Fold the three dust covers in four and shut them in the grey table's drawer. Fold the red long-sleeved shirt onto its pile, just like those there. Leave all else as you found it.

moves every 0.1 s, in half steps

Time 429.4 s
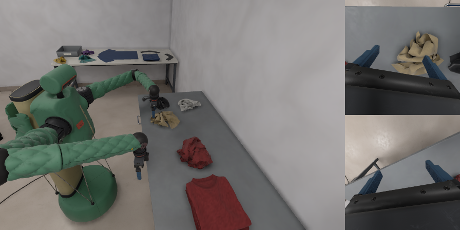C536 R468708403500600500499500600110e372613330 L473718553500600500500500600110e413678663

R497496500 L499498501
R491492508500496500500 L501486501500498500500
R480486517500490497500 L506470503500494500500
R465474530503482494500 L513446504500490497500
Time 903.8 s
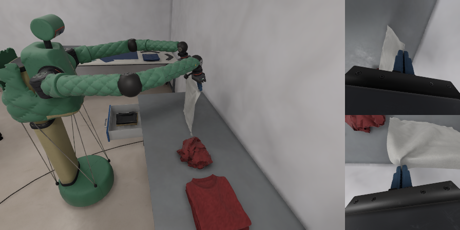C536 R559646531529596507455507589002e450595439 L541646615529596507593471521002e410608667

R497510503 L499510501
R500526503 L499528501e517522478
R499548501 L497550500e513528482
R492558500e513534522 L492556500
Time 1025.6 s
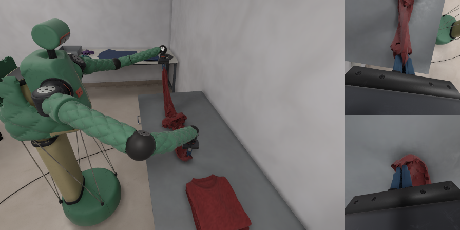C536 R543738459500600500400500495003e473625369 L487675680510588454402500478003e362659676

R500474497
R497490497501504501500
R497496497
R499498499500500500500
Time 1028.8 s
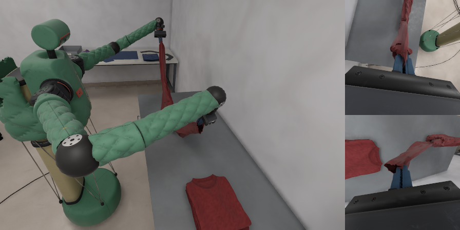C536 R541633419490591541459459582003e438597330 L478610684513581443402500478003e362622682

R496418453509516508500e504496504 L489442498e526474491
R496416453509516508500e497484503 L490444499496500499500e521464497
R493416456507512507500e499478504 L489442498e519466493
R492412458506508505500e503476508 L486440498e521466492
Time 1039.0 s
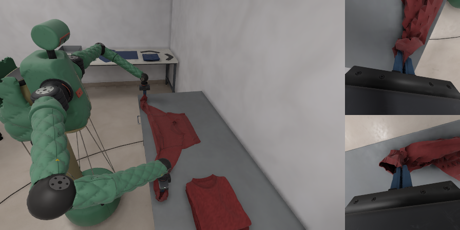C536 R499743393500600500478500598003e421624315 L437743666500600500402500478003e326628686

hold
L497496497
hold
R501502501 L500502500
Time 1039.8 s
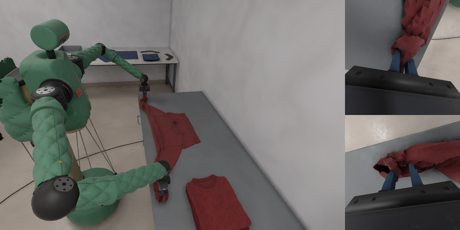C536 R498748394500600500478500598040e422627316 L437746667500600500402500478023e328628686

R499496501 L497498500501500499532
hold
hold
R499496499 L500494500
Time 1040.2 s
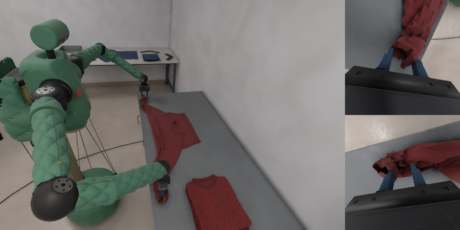C536 R498748394500600500478500598040e422628316 L436746667501600500402501478045e327628686

R499482499 L500478500
R499464499 L499456501
R499440499 L497428503
R500422500 L499408501
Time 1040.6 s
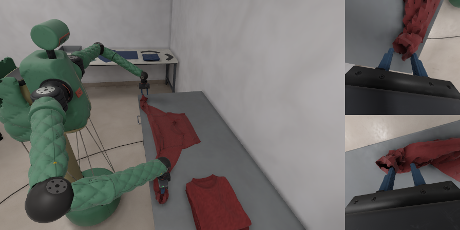C536 R498739394500600500478500598040e419626314 L437736668501600500402501478045e324627686

R502420510 L508408488500506500500
R507434519 L521430473500512503500
R516450539 L537454455500524503500
R521468554499500501503e556488531 L552476442500532500500
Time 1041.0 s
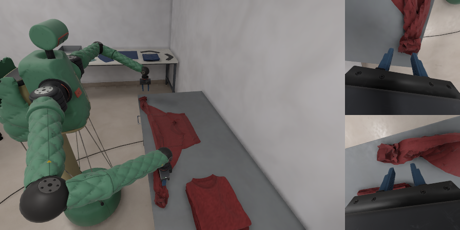C536 R500727400500600500478500598040e419624314 L442723661500600500400500490045e324625686

R527480569e570486541 L558488432500536500500e584494500
R528484576e573490547 L560492427500538500503e592494496
R526488579e575494551 L558490426500538500500e595496493
R526488582e577496555 L555490423500538500500e592502491
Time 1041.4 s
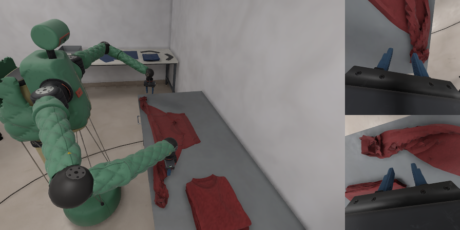C536 R507724415500600500478500598043e432622322 L455722647500600500401500517048e339624686

R527488581501500499500e576496560 L557488425500538500500e594502488
R529488579501500499503e573498560 L557490427500538500500e594500485
R529488582e573498565 L561490423499538499500e601498480
R529490582e573500568 L560492424499538499500e598498478
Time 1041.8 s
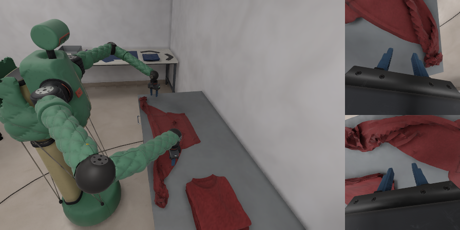C536 R513723432500600500478500598046e445621333 L467721631500600500409500542048e356624683

R529490579e566500567 L560492427500536500500e599500473
R527488578e566500570 L558490429500536500500e599500470
R527488581e564502573 L558490426501538499500e596500468
R529488579e562502574 L557490427500538497500e593504465
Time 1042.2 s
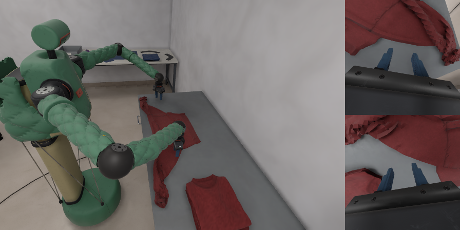C536 R519721447500600500478500598046e457620345 L478720618500600500422500562048e374623678

R526490579e558504576 L558490426500538500500e594506461
R527488581500500500503e557504580 L560490424500538500500e595506456
R529490579e556508582 L558492426500536500500e596502452
R529488579e551508581 L560492427499536499503e588504453
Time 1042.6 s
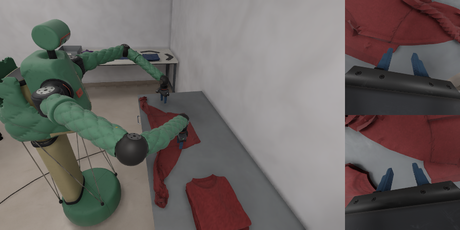C536 R526719465500600500478500598049e467620359 L492719602499600500444499583048e390623671

R529488579e549506584 L560490424499538499500e590506447
R527488578e544508583 L556492429500536500500e588510444
R522488568e537508573 L546490437501530499500e574508451
R515490549 L534492453501524499500e559508458
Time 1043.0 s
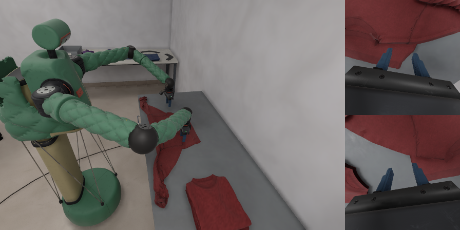C536 R531718479500600500478500598049e475620373 L502718589500600500463500593051e405623662

R507494525 L516494476e538504472
Le523504483
L497496500499500499500
hold
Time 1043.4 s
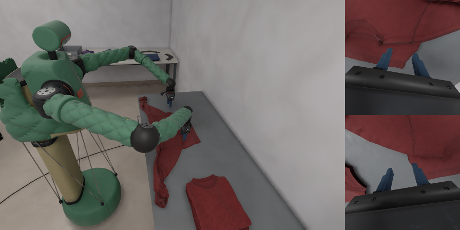C536 R532717482500600500478500598049e476621375 L505717586500600500468500595051e408622660

hold
hold
hold
L499498499
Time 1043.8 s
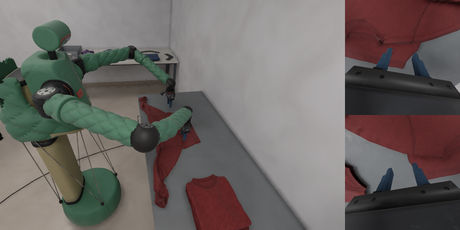C536 R532718482500600500478500598049e476621375 L505717586500600500468500595051e408622660

L499498499
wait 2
B501500500
B503501500
B506502500
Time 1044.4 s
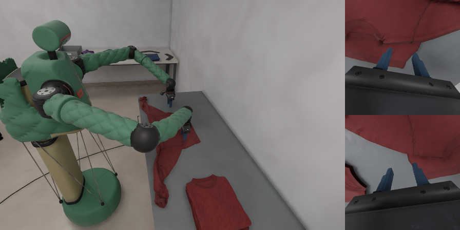C536 R532717482500600500478500598049e477621376 L505717586500600500468500595051e408623660

B510504500
B514505500
B517507500
B520508500
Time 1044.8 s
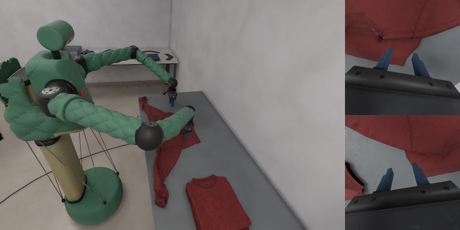C536 R537718485500600500478500598049e482621379 L510718589500600500468500595051e413623663

B522509500
B525509500
B526510500
B528510500
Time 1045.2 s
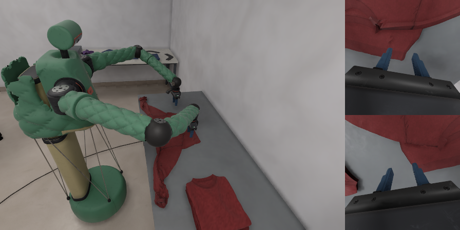C536 R546717491500600500478500598049e490621385 L519717595500600500468500595051e422623669

B527511500
B528511500
B528511500
B528510501
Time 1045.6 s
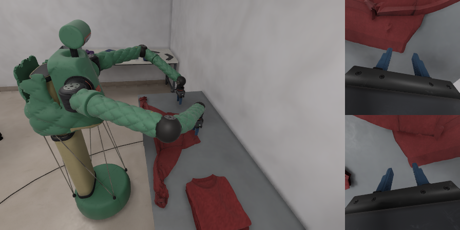C536 R556718498500600500478500598049e500621391 L529718602500600500468500595051e432623675

B526510501
B524509500
B521508500
B519507500
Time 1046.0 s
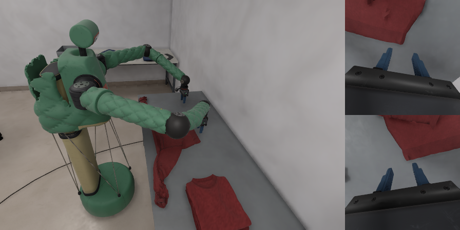C536 R565718504500600500478500598049e509620397 L538718608500600500468500595051e440622681

B516506500
B513505500
R499498499 B509504500
hold
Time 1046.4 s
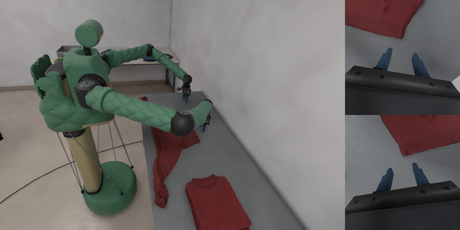C536 R570718507500600500478500598049e514620400 L542718612500600500468500595051e445622685

hold
hold
hold
hold
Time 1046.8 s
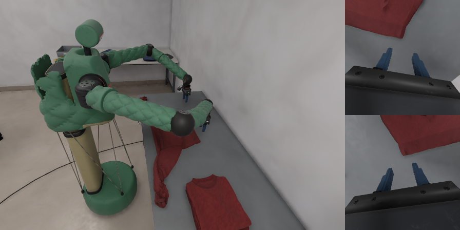C536 R570717507500600500478500598049e514620400 L542717611500600500468500595051e445622685

hold
hold
hold
hold
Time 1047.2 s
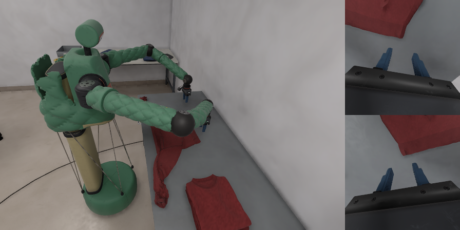C536 R570718508500600500478500598049e514621401 L543718612500600500468500595051e446623685

R496510499 L496510496
R496528502500498500500 L495528493500502500500
R495552503500496500500 L494552492
R495566506 L494564492500502500497
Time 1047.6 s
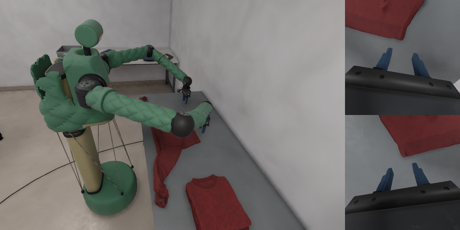C536 R570723508500600500476500597049e515624402 L542723611500600500469500595051e447626684

R495574506500496500500e512544532 L492574491500502500497e523542480
R495572506e512542532 L494572489501504499500e527536476
R493570505501496499500e512544535 L492572488
R492568503501496499500e509544529 L491566489500504500500
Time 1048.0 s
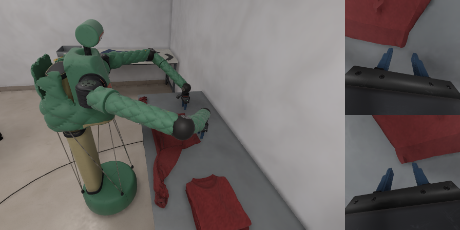C536 R569739509500600500474500597049e516631406 L541739609500600500471500596048e450632681

R493556502 L492556491
R495544503500498500500 L494544495
R497538503500498500500 L496538496
R499536501 L497536497
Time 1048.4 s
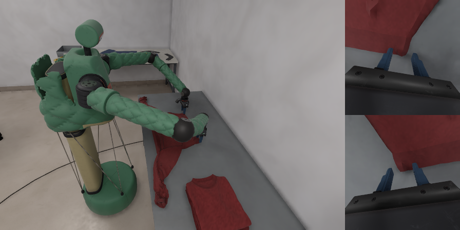C536 R568749510500600500472500596049e517637408 L540749607500600500472500596048e451638679

R497530500 L499530499
R499522499 L497522500
R499508499 L497510500
R497502497
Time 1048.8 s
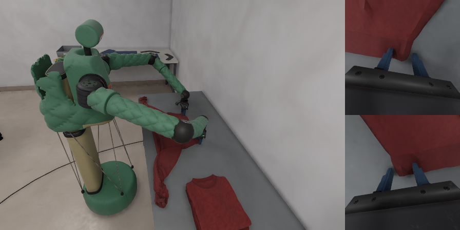C536 R568754510500600500472500596049e517640409 L540754607500600500472500596048e452641678

hold
hold
R499500501500500500492 L500500497500500500493
R496500504500500500485 L501500493500500500487
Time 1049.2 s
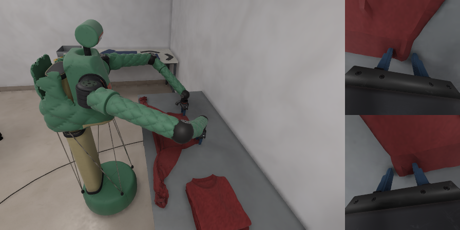C536 R568754510500600501472499596048e517640409 L540754607500600499472501596041e452641678

R495500506 L500500492
R495500506497500500493 L500498492503500500493e517506483
R495500509 L501500490e517504483
R495500509500500500494 L501500490500500500493e517506483
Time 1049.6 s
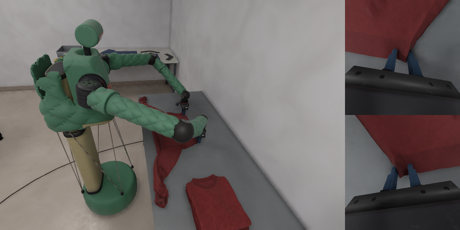C536 R568754512500600500472500596027e517640411 L541754606500600500472500596027e453641677

R493502507500500500500 L501500490
R495500506500500500493 L500500492500502500493
R493500507 L501500490
R495502509500500500495 L500500492500500500495
